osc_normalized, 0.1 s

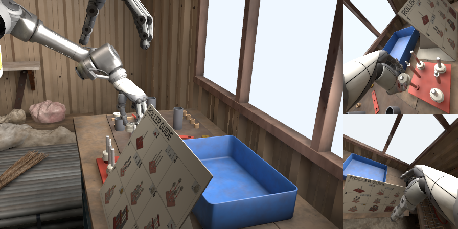R 596 -373 470, 0 0 -100, 100 -7 0, 104, tips 9 -10 133, 25 112 135, 7 113 135, -11 113 131. L 585 0 148, 0 -2 -100, -91 41 -1, 28, tips 15 -26 134, 26 -71 136, 7 -70 135, -11 -46 60. Base. Camera 715 -1088 569, 0 94 -33, 100 1 4

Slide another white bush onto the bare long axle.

[0.000, 0.000, 0.000, 0.000, 0.000, 0.000, -1.00, 0.000, 0.000, 0.000, 0.000, 0.000, 0.000, 0.000, 0.000, 0.000, 0.000, 0.000, 0.000, 0.000, 0.001, -0.114, 0.000, 0.000, 0.000, 0.74, 0.000, 0.000, 0.000, 0.000, 0.000, 0.000, 0.000, 0.000, 0.000, 0.000, 0.000, 0.000, 0.000, 0.000, 0.000]
